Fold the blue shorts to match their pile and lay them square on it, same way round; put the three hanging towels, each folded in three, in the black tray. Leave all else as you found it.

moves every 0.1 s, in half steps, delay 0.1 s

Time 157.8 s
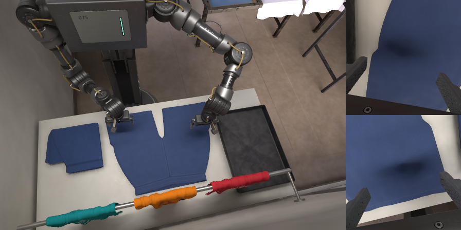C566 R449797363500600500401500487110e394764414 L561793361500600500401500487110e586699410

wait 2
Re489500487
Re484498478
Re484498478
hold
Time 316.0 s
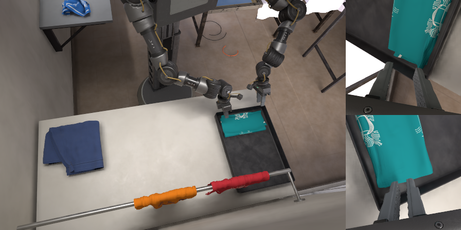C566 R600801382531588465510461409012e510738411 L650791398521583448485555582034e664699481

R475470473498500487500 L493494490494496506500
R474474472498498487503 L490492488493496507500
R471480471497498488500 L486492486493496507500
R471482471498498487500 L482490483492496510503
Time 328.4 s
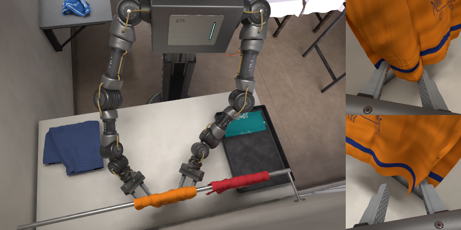C566 R489788264563533430447453430041e443732369 L533787272466536413424545548046e597732372

R498498496500500500485 L506498494
R498496496 L503496495500500500490
R498496496500500500491 L506496494500500500490
R498498496 L506498494500500500490
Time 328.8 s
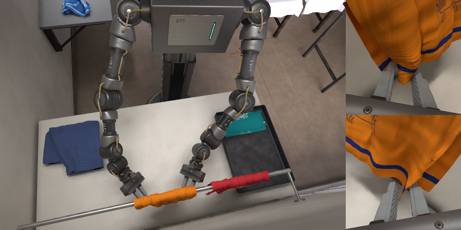C566 R489788263563533430447453430012e444731368 L534787271466536413424545548026e597732371

R498498496500500500495 L506498494500500500490
R498498496500500500495 L505496496500500500492
R498496496 L506496494500500500492
L502498497500500500492
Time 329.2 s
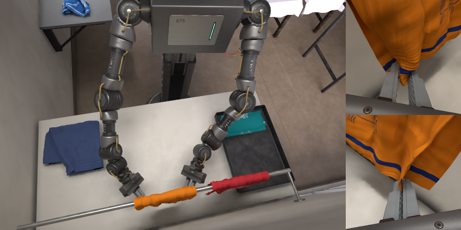C566 R488787262563533430447453430002e444730367 L535786270466536413424545548015e597731371

L501500498500500500495
hold
hold
hold
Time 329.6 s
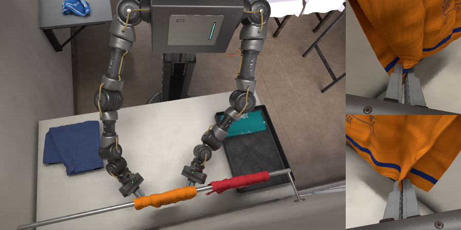C566 R488787262563533430447453430002e444730367 L535786269466536413424545548006e597731371

R500500500
hold
hold
hold
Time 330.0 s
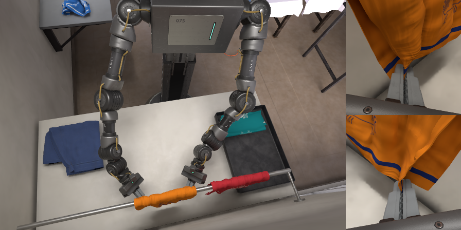C566 R488787262563533430447453430002e444730367 L535786269466536413424545548003e597731371

hold
hold
hold
R502500501
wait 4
R498492511502500501500 L500492512e519496496
R494486520 L498486525e535496496
R491478530502500501500 L497480534502500501500
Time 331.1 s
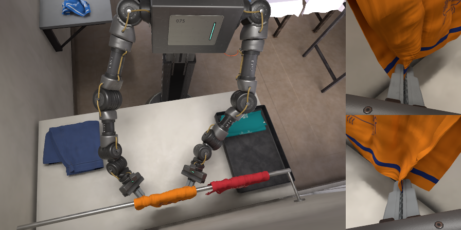C566 R488786263563534430447454429002e443731368 L535785271466536413424545548003e599731371

R491474537503500499500 L496476540
R489470540504500500500 L497474546504500500500
R488470542504500500500 L497474550
R487470544504500500500 L497474550504500500500
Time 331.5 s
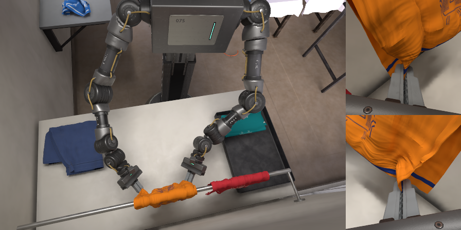C566 R486781271563536431447455428002e431734376 L535780280466538414424543549003e609731371

R487472546 L496476552504502500500e538496503
R487472544504500500500 L497476550504500500500e534494503
R487478544 L496478547503500502500
R486480541504500500500 L495482544503500502500
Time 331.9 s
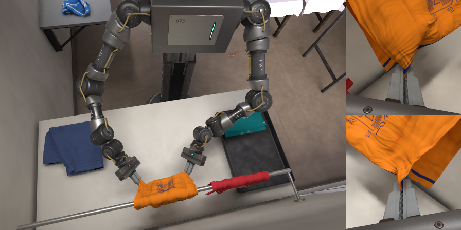C566 R484775280563539432447457427002e421734385 L533775291466540415424541550003e617730372

R486484541506500502500 L497486543506500502500
R487486539506500502500 L497486543506500502500
R487486539506500502500 L497486543506500502500
R486486541506500502500 L497488543506498502500e512500503
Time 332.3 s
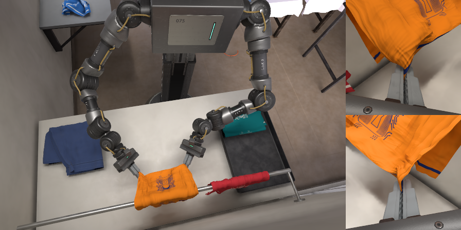C566 R482772290563542434448460425002e413733391 L532772300464543417424538552003e621731374

R483488541506502502500 L497488543506498502500
R485490543506502502500 L497488543506498502500
R484488540506502502500e468480525 L495490544507500500500
R484490540506502502500 L497492543507500500500
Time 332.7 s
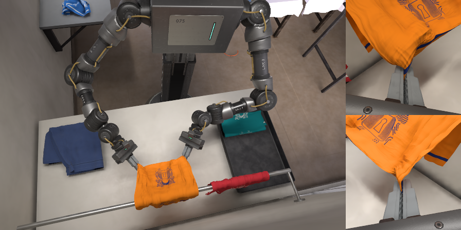C566 R480769299563545436448463423002e407731397 L530769309464546419423535554003e623731375

R484492540505502503500 L498494541506498502500
R484496540507502504500 L498496541506498502500
R485496538508502503500 L495496542507498500500
R484498540506502502500 L497498543507498500500
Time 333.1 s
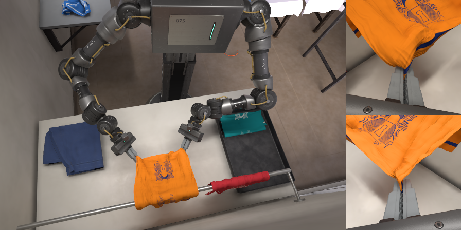C566 R478767308562549438449466421002e401727402 L529767318464550421423532556003e624732376

R484498540506502502500 L497498543506498502500e500502500
R484498544508502503500 L494500546506500502500
R484498544508502503500 L494498546509498501500
R483500546508502503500 L495500549509498501500
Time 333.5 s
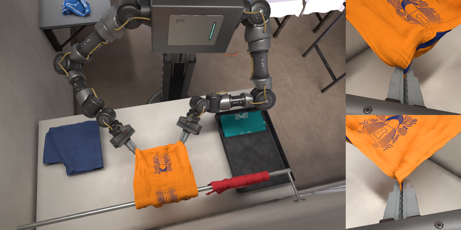C566 R476766317561552441449470420002e396724407 L527767327463553424423529557003e623733377

R484500544508502503500 L496498547509498501500
R485500543508502503500 L495500544506498502500
R484500540507502504500 L495500542506498502500
R485500535505502503500 L495500537507498500500
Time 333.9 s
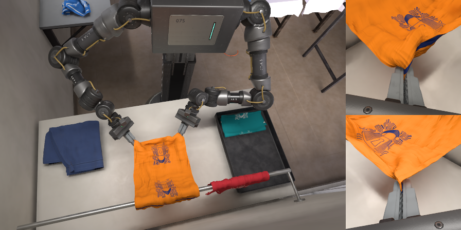C566 R474766327561556444449474418002e391720412 L525766337463557427423524559003e622734377

R486500529505502503500 L496500533507498500500
R488502523506502502500 L498500525
R490502515 L499500516502498501500
R491502506 L501500506
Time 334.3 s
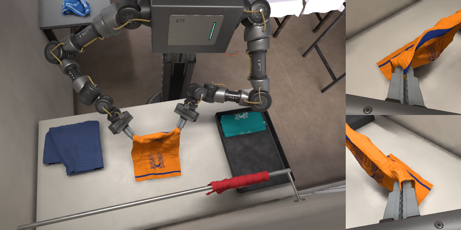C566 R473766334561559446449476417002e388716416 L524766344462559429423522559003e618731373

hold
L503500499
hold
hold
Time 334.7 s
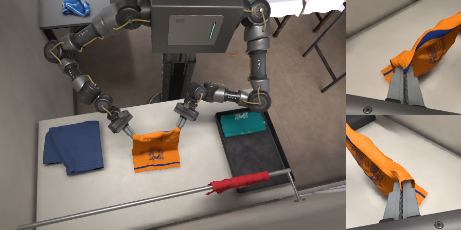C566 R473766334561559447449477417002e387715416 L524766345462560429422521559003e617729371

hold
hold
hold
hold
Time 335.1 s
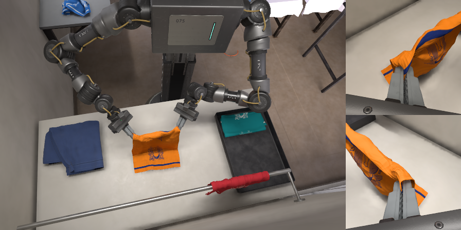C566 R473766334561559447449477417002e387715416 L524766345462560429422521559003e617729371

hold
hold
hold
hold
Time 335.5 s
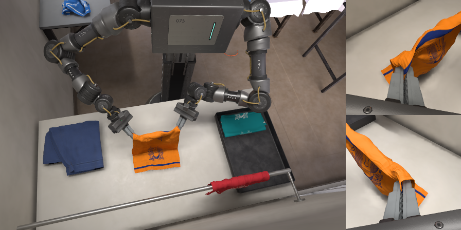C566 R473766334561559447449477417002e387715416 L524766345462560429422521559003e617729371

R491508506503502502500 L502508508503500499500
R489516517 L500516519504500500500
R488524526505502503500 L497522527506498502500
R485528531507502504500 L494524532506498502500
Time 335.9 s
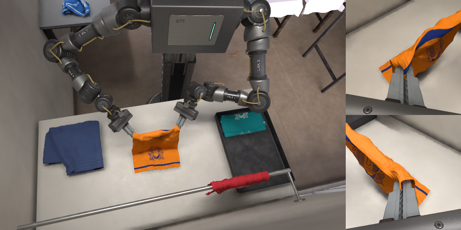C566 R472768337561560448450478416002e387715417 L523768348462561431423519560003e617730372

R482530536508502503500 L493530538507498500500
R482534540510502504500 L492534542509500501500
R482538543510502504500 L493536545509498501500
R483538546510502504500 L493538548511498502500
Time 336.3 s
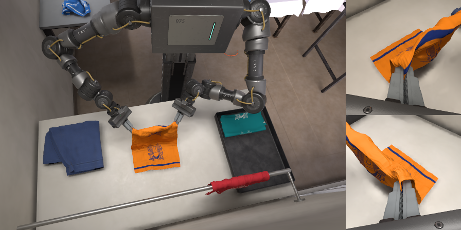C566 R470774346560564452450483415002e385713421 L521774356461565435422515561003e611728370

R482540548510502504500 L492538547511498502500
R482542548510502504500 L491540551512498500500
R482542548511502505500 L492538550509500501500
R483542546511502505500 L492540547509500501500
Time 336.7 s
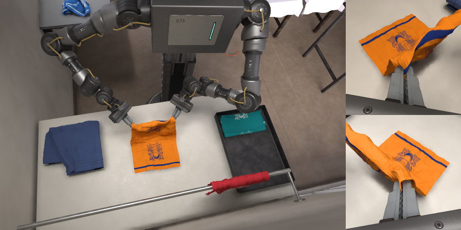C566 R468782356559568456450488414002e384712426 L519782366460569439422509562003e605731371

R483540541510502504500 L493538545511498502500
R484538540508502505500 L494536543511498502500
R486536541508502505500 L495536542509500501500
R485536538508502503500 L496536540507500500500e495522523
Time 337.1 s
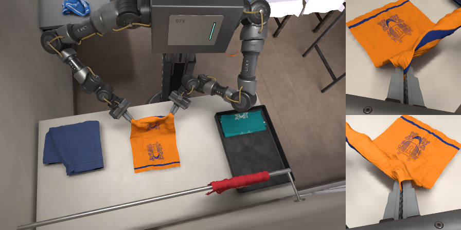C566 R466790366558572461450493413002e383711429 L517790376459572445422504562003e602737375

R485538538508502503500 L496536540507498500500e493522522
R485540538507502504500 L494536539508498503500e498528529
R485540538508502505500 L496538540508498503500e505534536
R488540537510500504500 L498538541509500501500e507530538
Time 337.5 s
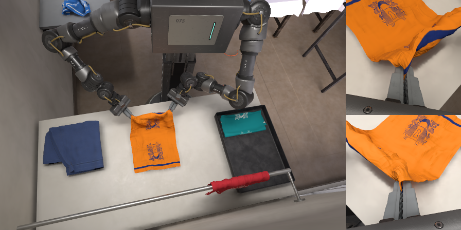C566 R464797374557575465450498413002e383712432 L515797384458575449422499562003e602742382

R488538537508500503500 L498538541509500501500
R486538536507502504500 L497538538509500501500
R485538535508502505500 L496536536507498500500
R487538532507502504500 L497534534506498502500
